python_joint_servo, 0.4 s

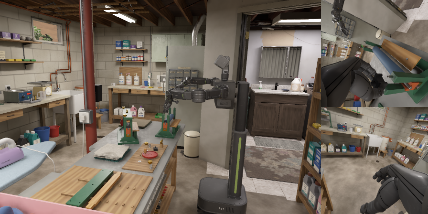R joints 114 82 -112 90 -107 46 -114, 575 -504 311, 36 30 -88, 74 -67 7, 64, tips 13 1 104, 18 77 106, 3 78 106, -10 78 102, -23 77 91. L joints 90 64 -93 106 108 -48 -66, 527 202 246, 41 0 -91, 3 100 1, 24, tips 12 -21 104, 17 -58 105, 3 -58 105, -11 -54 102, -23 -54 92. Torso joints 770. Base. Camera 112 2060 667, 24 -95 -20, -97 -25 2
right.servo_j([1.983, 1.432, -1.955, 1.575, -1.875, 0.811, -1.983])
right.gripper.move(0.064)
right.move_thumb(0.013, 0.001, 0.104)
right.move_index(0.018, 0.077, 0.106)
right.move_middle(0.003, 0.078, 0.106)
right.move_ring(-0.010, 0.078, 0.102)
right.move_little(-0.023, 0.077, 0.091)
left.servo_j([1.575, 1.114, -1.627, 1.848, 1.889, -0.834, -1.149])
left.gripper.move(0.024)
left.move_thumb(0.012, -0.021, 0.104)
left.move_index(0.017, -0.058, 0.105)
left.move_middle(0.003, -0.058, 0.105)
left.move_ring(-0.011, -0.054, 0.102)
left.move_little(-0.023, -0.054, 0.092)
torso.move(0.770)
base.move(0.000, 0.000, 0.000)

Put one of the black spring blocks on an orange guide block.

right.servo_j([1.983, 1.432, -1.955, 1.575, -1.875, 0.812, -1.983])
right.move_thumb(0.012, 0.001, 0.104)
right.move_little(-0.023, 0.080, 0.090)
left.servo_j([1.546, 1.107, -1.690, 1.838, 1.882, -0.757, -1.188])
left.gripper.move(0.010)
left.move_thumb(0.012, -0.038, 0.099)
left.move_index(0.017, -0.048, 0.102)
left.move_middle(0.004, -0.052, 0.103)
left.move_ring(-0.010, -0.050, 0.101)
